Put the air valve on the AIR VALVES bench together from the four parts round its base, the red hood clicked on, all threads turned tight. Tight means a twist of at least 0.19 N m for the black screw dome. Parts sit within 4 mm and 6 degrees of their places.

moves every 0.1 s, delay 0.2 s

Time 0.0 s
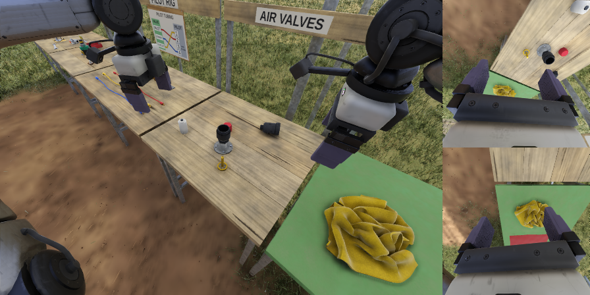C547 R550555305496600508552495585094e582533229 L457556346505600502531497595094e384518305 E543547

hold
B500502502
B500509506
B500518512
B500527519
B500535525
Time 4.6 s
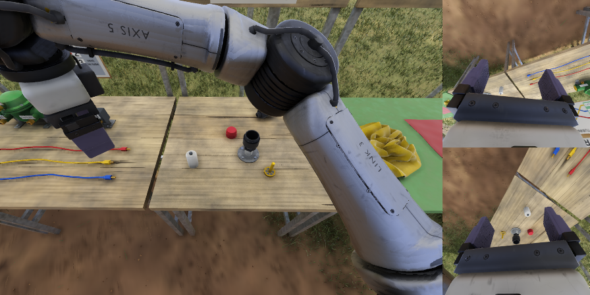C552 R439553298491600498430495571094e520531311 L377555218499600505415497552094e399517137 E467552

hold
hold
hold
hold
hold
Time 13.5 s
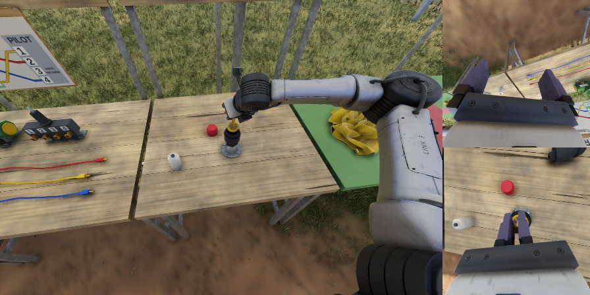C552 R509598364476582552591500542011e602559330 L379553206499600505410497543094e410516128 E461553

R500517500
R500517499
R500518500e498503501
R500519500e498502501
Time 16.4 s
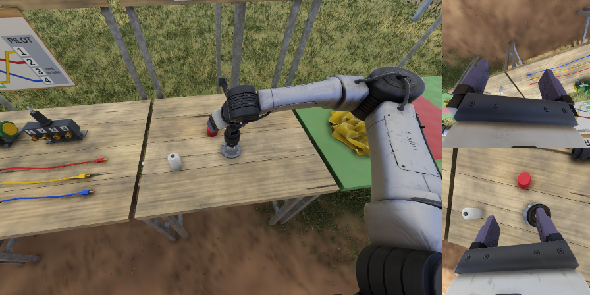C552 R496601353469581549585501553069e594559333 L379554206499600505410497543094e410516128 E461553

R454517478502490502500
R455521478502489502500
R455520479502489502500
R457522481502490501500
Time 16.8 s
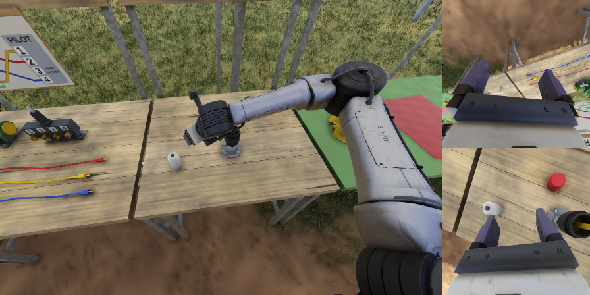C552 R477606344460580546576501565069e577557337 L379553206499600505410497543094e410516128 E461553

R460524484502491501500e462511501
R470523490501494501500e472510500
R483519497501497501500e482509499
R493513502
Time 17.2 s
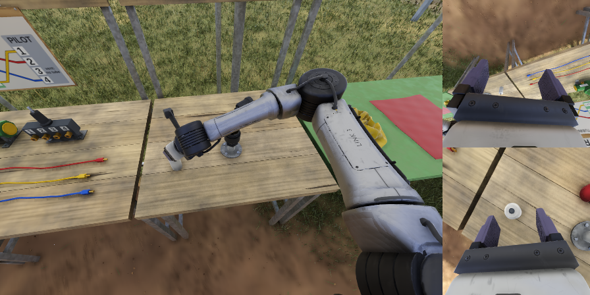C552 R459616337453578542566500575069e560562339 L379554206499600505410497543094e410516128 E461553

hold
hold
hold
hold
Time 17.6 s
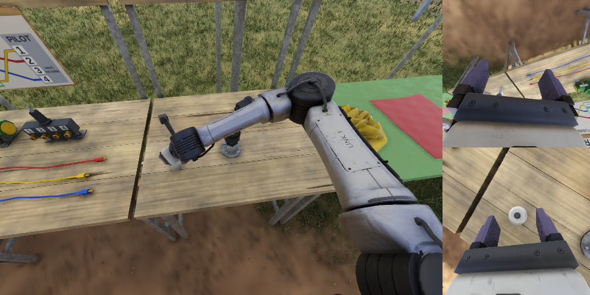C552 R456620337452577542565500576069e555564338 L379553206499600505410497543094e410516128 E461553

R497510502
R494520505
R493523506
R493519506
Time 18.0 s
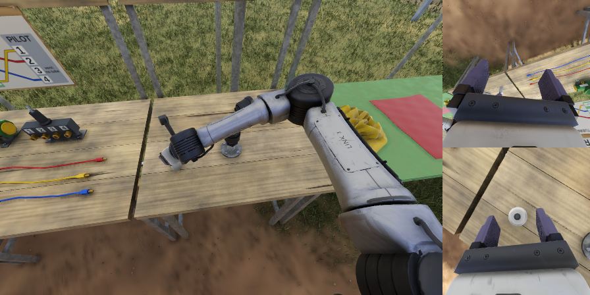C552 R455622338452577541565500576069e554565338 L379553206499600505410497543094e410516128 E461553

R494517505
R495514504
R497511503
R498508502
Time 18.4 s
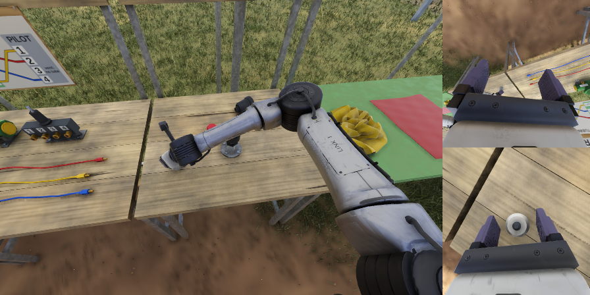C552 R452630340452577541565500576069e551571338 L379553206499600505410497543094e410516128 E461553

R499505502
hold
hold
hold
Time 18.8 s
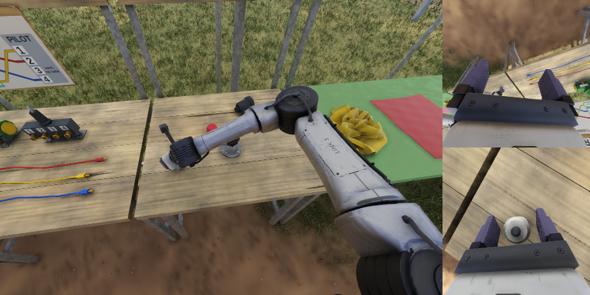C552 R452633341452577541565500576069e550573338 L379553206499600505410497543094e410516128 E461553

R500500500499500500470
hold
R500500500500500500500
hold
hold
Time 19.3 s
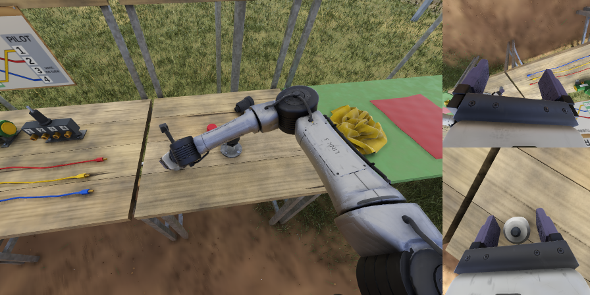C552 R452633341452578541565500576064e550573338 L379553206499600505410497543094e410516128 E461553

hold
hold
hold
R500496500500500500496e499493500
R500490500
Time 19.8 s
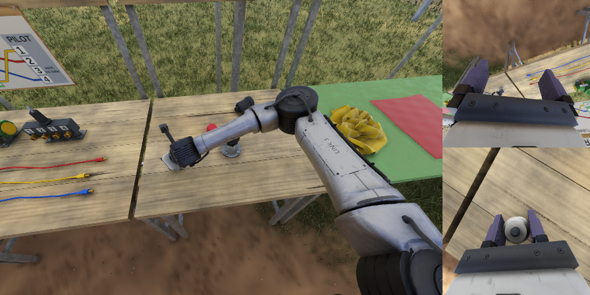C552 R452633341452577541565500576042e550573338 L379553206499600505410497543094e410516128 E461553

R506480503500501500500
R516471507500504500500
R527463511500507500500
R534463514499508499500
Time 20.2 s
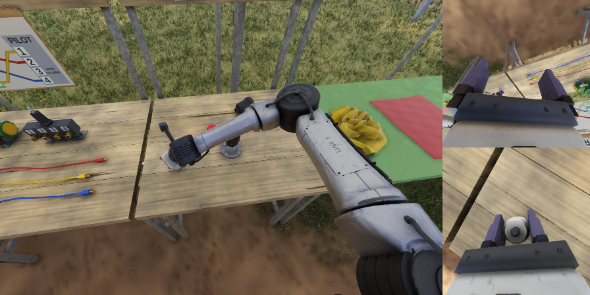C552 R453628342452577542566500575042e554569339 L379554206499600505410497543094e410516128 E461553

R537465515499508499500e536480500
R538467516500509499500e535480498
R539467516500510500500e536481496
R540467516500509500500
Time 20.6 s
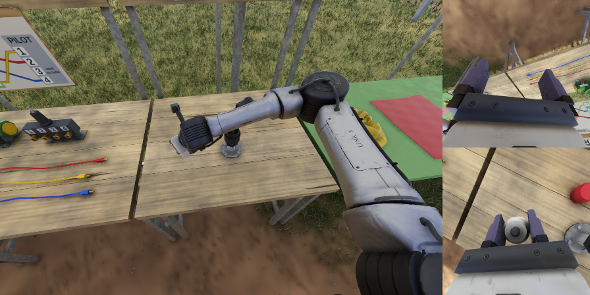C552 R465615346457578545573500568042e564563339 L379554206499600505410497543094e410516128 E461553

R540468516500509500500
R540469517500509500500
R541472517500509500500
R544475518500509500500
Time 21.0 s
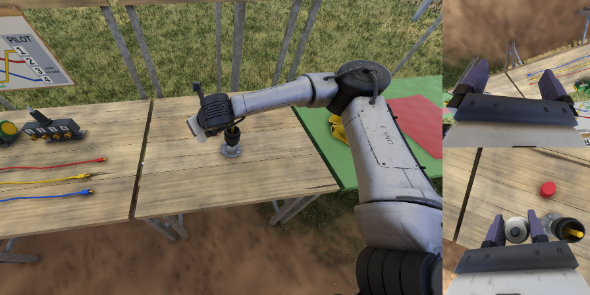C552 R482601353463578551582500558042e580556337 L379553206499600505410497543094e410516128 E461553

R544483517500509500500e536497488
R541494516501508500500
R531503513501506500500
R518508507
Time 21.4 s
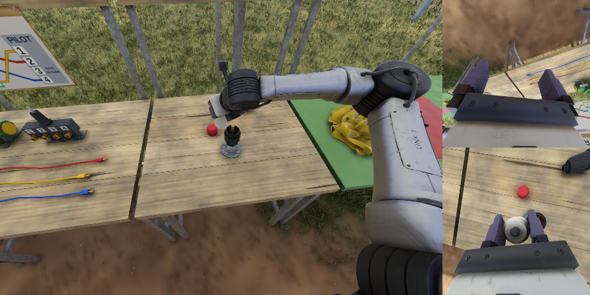C552 R500591360470578555588501547042e596555332 L379553206499600505410497543094e410516128 E461553

R507508503
hold
hold
hold
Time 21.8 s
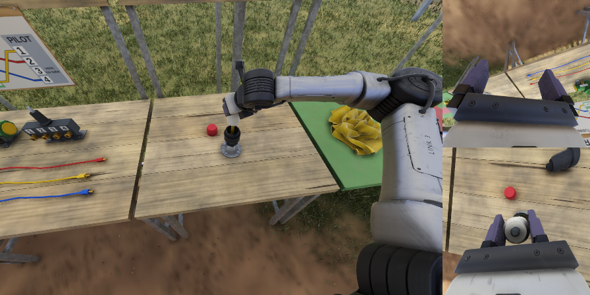C552 R509593364473577557591500542042e603557330 L379553206499600505410497543094e410516128 E461553

R500506500
R500513500
R500517499
R500516499
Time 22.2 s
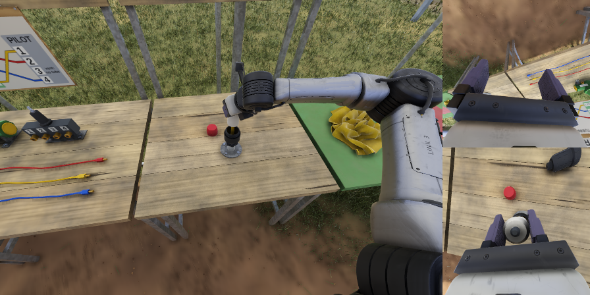C552 R509595364473577557591500542042e603558330 L379553206499600505410497543094e410516128 E461553

R500518500
R500520501
R501521500
R500520500
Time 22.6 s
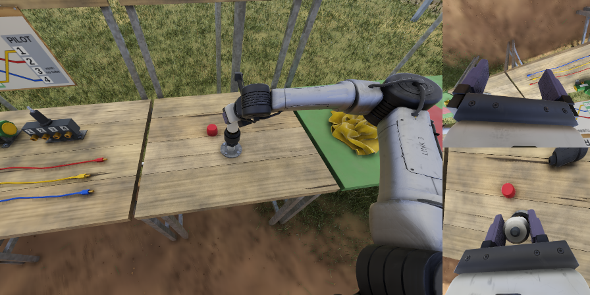C552 R509602364473577557591500542042e603560330 L379553206499600505410497543094e410516128 E461553

R500518500
R500514500e498501501
R500508500
hold
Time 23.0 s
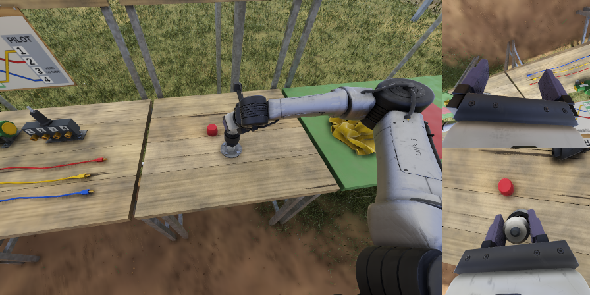C552 R509610364473577557591500542042e603564331 L379553206499600505410497543094e410516128 E461553

hold
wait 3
R500500500500500500540
hold
hold
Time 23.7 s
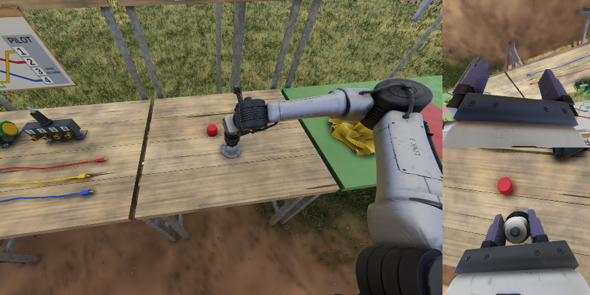C552 R509612364473577557591500542042e602564331 L379554206499600505410497543094e410516128 E461553

hold
hold
hold
hold
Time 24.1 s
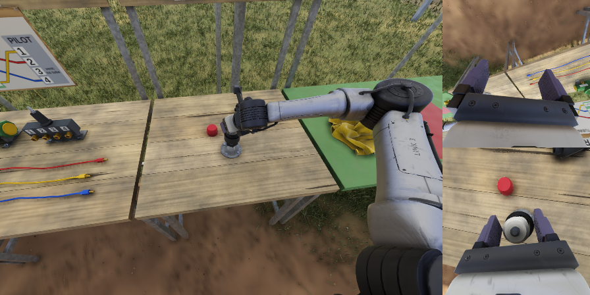C552 R509612364473577557591500542066e602564331 L379554206499600505410497543094e410516128 E461553

hold
R501495499
R502487497
R503475498500498497500
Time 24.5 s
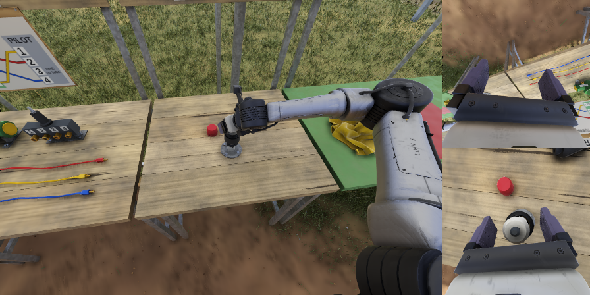C552 R509612364473577557591500542082e602564331 L379554206499600505410497543094e410516128 E461553

R505463501501494493500
R507460509502490487500
R508469519503485482500
R507481527503483480500
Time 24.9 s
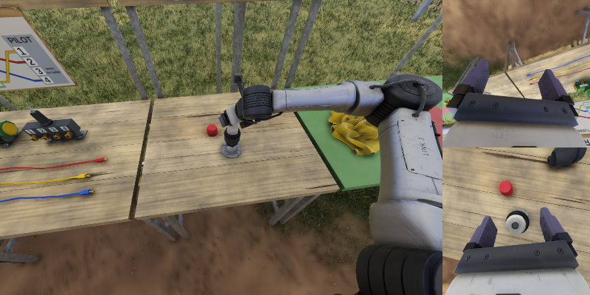C552 R511600363475578557588494547082e604561330 L379554206499600505410497543094e410516128 E461553

R508492532503482480500e491489502
R508502534502482479500
R509508534501481479500
R509513533501481480500
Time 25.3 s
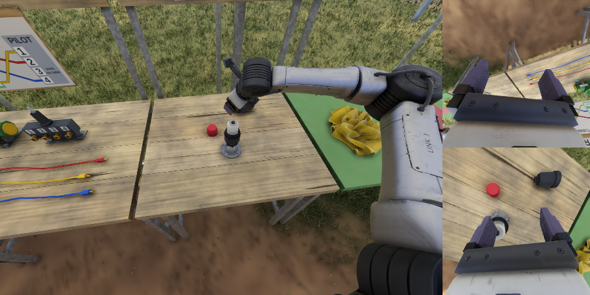C552 R515593375485582555568469566082e602556330 L379554206499600505410497543094e410516128 E461553

R508516531500481480500
R508519530499481480500
R507519530499481481500
R507520530498480481500
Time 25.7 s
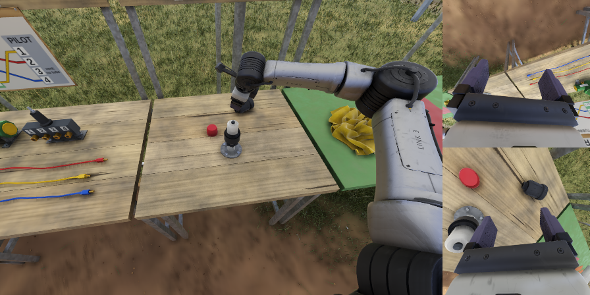C552 R518599389495585552536453581082e596555332 L379554206499600505410497543094e410516128 E461553

R507520529498480481500
R507519529497480481500
R508520529496480481500
R508520529496480481500
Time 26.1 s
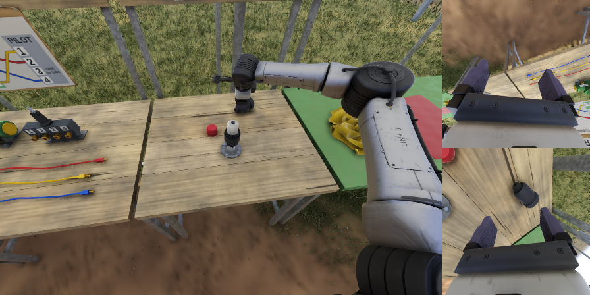C552 R521607401505587549498451587082e588556335 L379554206499600505410497543094e410516128 E461553

R508520529495480482500
R507522528494481482500
R507524527494481483500
R506523522495485487500
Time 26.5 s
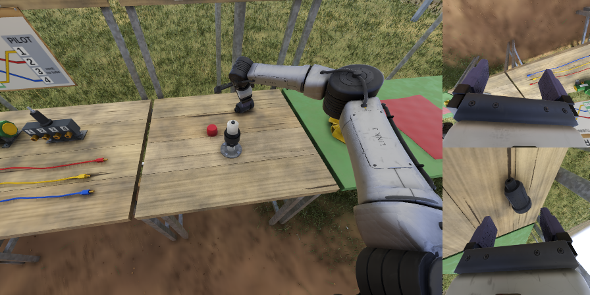C552 R525616414515588545461463585082e578559337 L379554206499600505410497543094e410516128 E461553

R504520513498492493500
R502514506500497497500
hold
R500501501
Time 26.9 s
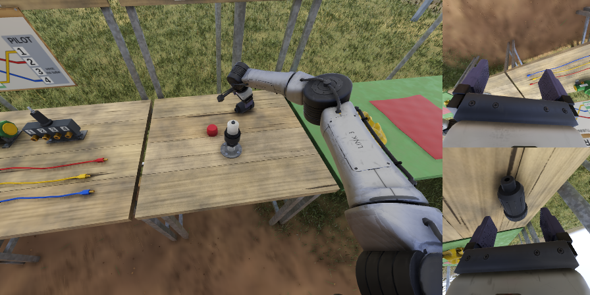C552 R527625421521588543442476578082e567566339 L379554206499600505410497543094e410516128 E461553

hold
hold
R502511503
R504521507500501500500
R504526507
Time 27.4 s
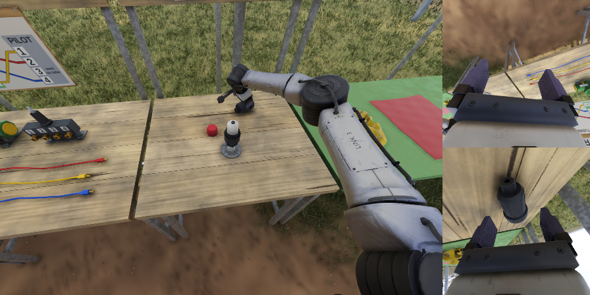C552 R527626422521588543442476578082e566567339 L379554206499600505410497543094e410516128 E461553

R502522506500501501500
R502519505
R502516505
R502513503
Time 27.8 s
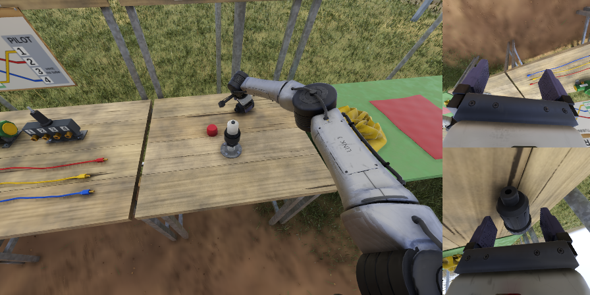C552 R528635425521588543443476578082e562573339 L379554206499600505410497543094e410516128 E461553

R501509502
R501505502
hold
hold
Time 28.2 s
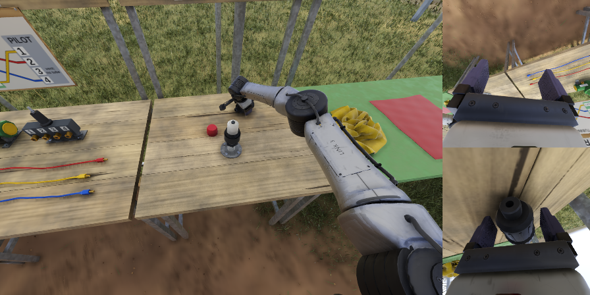C552 R529641426521588543443476579082e559577339 L379554206499600505410497543094e410516128 E461553

hold
R500500500500500500469
hold
hold
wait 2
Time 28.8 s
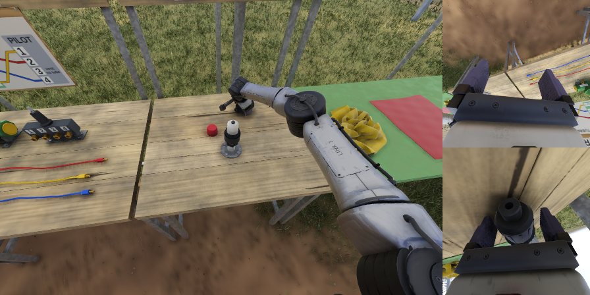C552 R529641426521588543443475579082e559578339 L379554206499600505410497543094e410516128 E461553

hold
hold
hold
R500496499
